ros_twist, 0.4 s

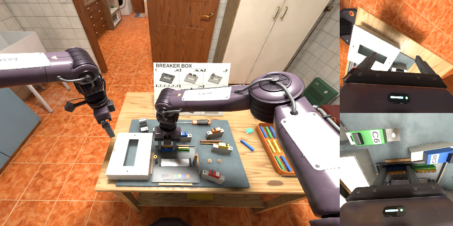R 468 19 43, -10 4 -99, 0 -100 -4, 55. L 504 264 172, 0 0 -100, 91 42 0, 110. Base. Camera 136 3 650, 67 1 -74, 1 -100 0

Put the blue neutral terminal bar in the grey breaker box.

right_twist: {linear: {x: -0.007, y: 0.003, z: -0.014}, angular: {x: -0.06, y: -0.22, z: 0.00}}
right_gripper: {position: 0.045}
left_twist: {linear: {x: 0.000, y: 0.000, z: 0.000}, angular: {x: 0.00, y: 0.00, z: 0.00}}
left_gripper: {position: 0.110}
cmd_vel: {linear: {x: 0.000, y: 0.000}, angular: {z: 0.000}}
